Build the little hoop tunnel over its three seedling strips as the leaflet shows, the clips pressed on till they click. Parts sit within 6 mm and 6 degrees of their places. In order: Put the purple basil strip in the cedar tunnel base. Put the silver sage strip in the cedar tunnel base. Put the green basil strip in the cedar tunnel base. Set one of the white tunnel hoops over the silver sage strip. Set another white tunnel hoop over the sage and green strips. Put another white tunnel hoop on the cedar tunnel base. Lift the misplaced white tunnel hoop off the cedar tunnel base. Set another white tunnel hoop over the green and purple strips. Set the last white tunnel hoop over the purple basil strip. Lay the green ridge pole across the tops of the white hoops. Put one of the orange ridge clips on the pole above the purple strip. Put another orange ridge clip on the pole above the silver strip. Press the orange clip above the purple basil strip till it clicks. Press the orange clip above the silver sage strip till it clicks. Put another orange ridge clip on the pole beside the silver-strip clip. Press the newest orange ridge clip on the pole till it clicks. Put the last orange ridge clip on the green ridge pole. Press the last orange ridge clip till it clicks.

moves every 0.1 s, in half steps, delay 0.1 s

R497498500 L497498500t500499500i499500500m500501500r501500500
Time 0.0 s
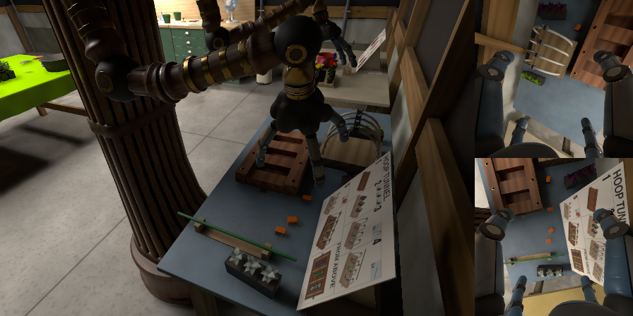C536 R538590383518595524518521404196t500390679i609500679m500609679r391500679e430546400 L594583522525594475423503436196t500610679i610500679m500390679r390500679e479555537

Rt500506500i494500500m500494500r506500500 L498500487501504499500t500494500i494500500m500506500r506500500
Rt500512500i489500500m500489500r511500500 L499500466506510497500t500488500i488500500m500512500r512500500
Rt500511500i489500500m500489500r511500500 L498502441511516494500t500489500i488500500m500512500r512500500
Rt500509500i489500500m500489500r511500500 L498506418517520491500t500491500i489500500m500511500r511500500
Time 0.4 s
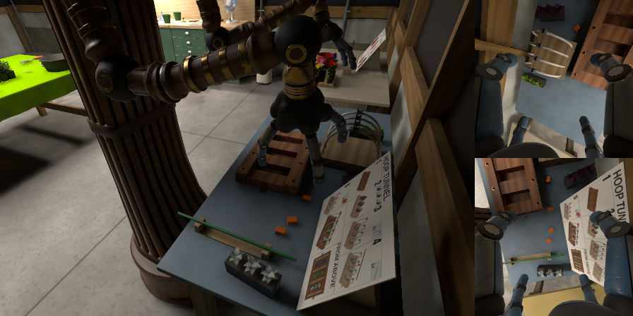C536 R539590383518595524518521404179t500401679i599500679m500599679r401500679e430546400 L594583515525594477419507442178t500599679i599500679m500401679r401500679e479555536

Rt500506500i489500500m500489500r511500500 L497506410519524488500t500494500i489500500m500511500r511500500
Rt500505500i489500500m500489500r511500500 L497506412518526484500t500495500i489500500m500511500r511500500
Rt500505500i489500500m500489500r511500500 L497506415515528481500t500495500i489500500m500511500r511500500
Rt500507500i489500500m500489500r511500500 L496506417514528480500t500493500i489500500m500511500r511500500
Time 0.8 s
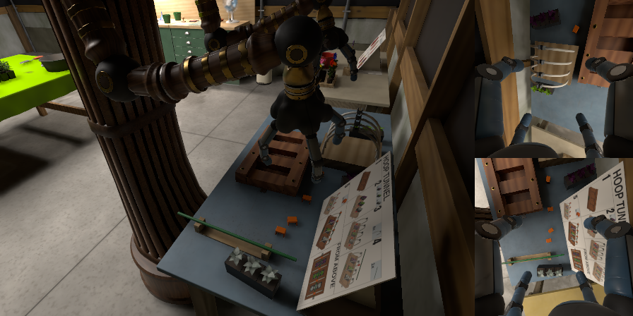C536 R539590383518595524518521404161t500408679i588500679m500588679r412500679e430546400 L595585498530594484412521457160t500592679i587500679m500413679r413500679e478555533

Rt500508500i489500500m500489500r511500500 L498506418511528483500t500492500i489500500m500511500r511500500
Rt500508500i489500500m500489500r511500500 L498506418509530484500t500491500i488500500m500512500r512500500
Rt500508500i489500500m500489500r511500500 L499506417508532486500t500491500i488500500m500512500r512500500
Rt500509500i489500500m500489500r511500500 L500508415507534490500t500491500i488500500m500512500r512500500
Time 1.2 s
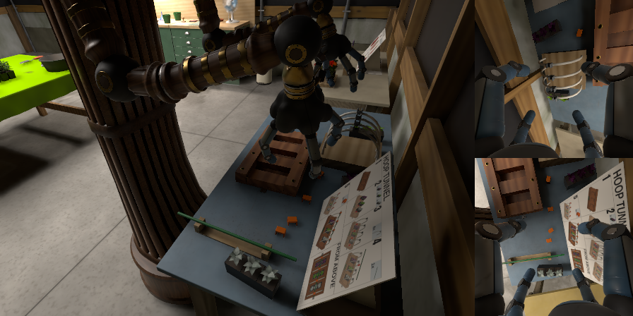C536 R538590383518595524518521404138t500417679i575500679m500575679r425500679e430546400 L595587480538591484408535480136t500582679i574500679m500426679r426500679e477555531

Rt500509500i488500500m500488500r512500500 L500506415507536493500t500491500i488500500m500512500r512500500
Rt500509500i495500500m500495500r505500500 L500506412505536494500t500491500i495500500m500505500r505500500
Rt500509500i495500500m500495500r505500500 L500506415507534496500t500490500i495500500m500505500r505500500
Rt500511500i496500500m500496500r504500500 L500504415508534500500t500488500
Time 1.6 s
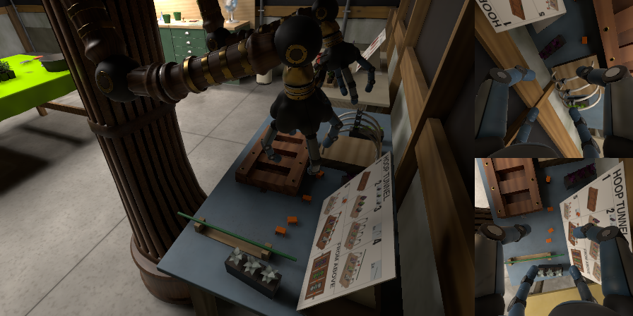C536 R538590383518595524518521404116t500429679i564500679m500564679r436500679e430546400 L595589460538590479409540507114t500571679i562500679m500438679r438500679e481554527

Rt500501499i497500499m500497499r503500499 L500504421511532505500t500497499i493500499m500507499r507500499
Rt500507498i486500497m500486497r514500497 L502504422514530511500t500490498i482500496m500518496r518500496
Rt500503500i499500500m500499500r501500500 L502502428516528515500t500499500i499500500m500501500r501500500
Rt500505501 L502502431517526516500t500491499i494500499m500506499r506500499
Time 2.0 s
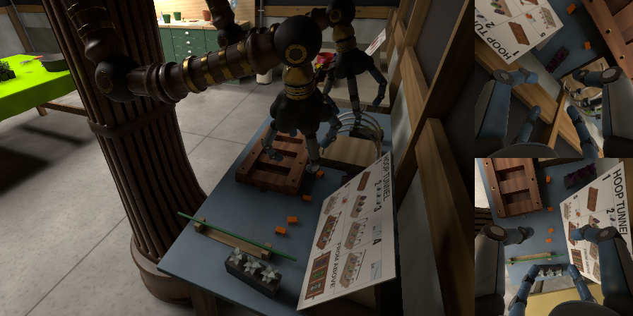C536 R538590383518595524518521404099t500437678i555500678m500555678r445500678e430546401 L596590443528594481411533532092t500560678i551500677m500449677r449500677e493549520

Rt500502501 L502502433518524519500t500501501i510500502m500490502r490500502
L502502433518524519500
L502502431518524519500i507500501m500493501r493500501
L501502429518524519500
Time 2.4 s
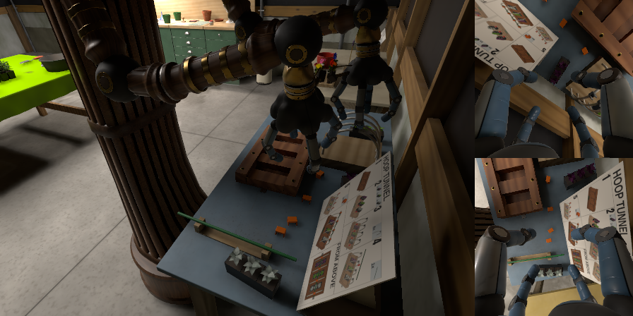C536 R538590383518595524518521404101t500440679i559500679m500559679r441500679e430546401 L596592428512599491416515552098t500559679i558500679m500442679r442500679e510539508

L501500432513522515500
L499500436509520511500
L499500458504514507500
L498496484
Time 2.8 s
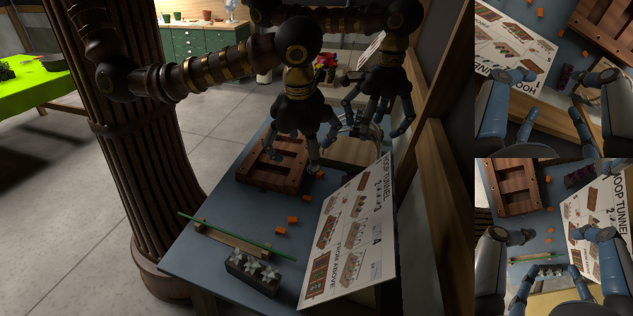C536 R538590383518595524518521404101t500440679i560500679m500560679r440500679e429546401 L596593413500600500425500566100t500560679i559500679m500441679r441500679e523523492

hold
hold
L499498504
hold
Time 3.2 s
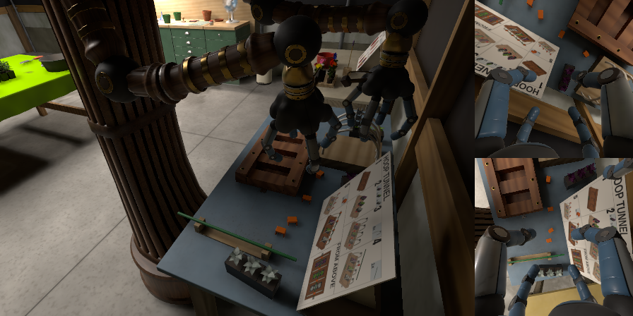C536 R538590383518595524518521404101t500440679i560500679m500560679r440500679e429546401 L596593413500600500425500567100t500560679i559500679m500440679r441500679e524521489

B500501500
B500506497
B499515493
B499526488
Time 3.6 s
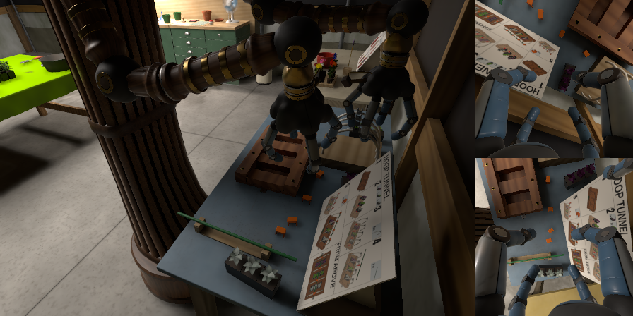C536 R538590383518595524517521404101t500440679i560500679m500560679r440500679e430546401 L596593412500600500426500567100t500560679i559500679m500440679r441500679e525521490

B499536484
B498544481
B498551478
B498556475
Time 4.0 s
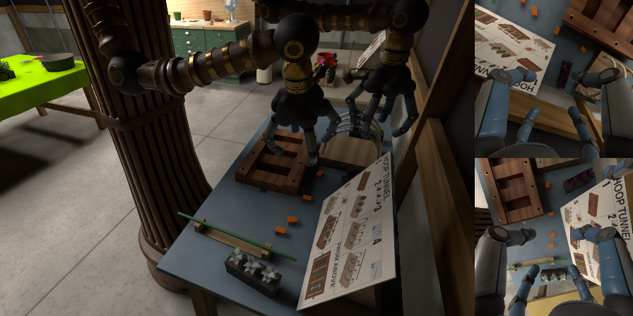C536 R541590392519595523513521403101t500440679i560500679m500560679r440500679e433546413 L600593418500600500429500571100t500560679i559500679m500440679r441500679e531521498

B499560472
B499562471
B499562471
B498561473
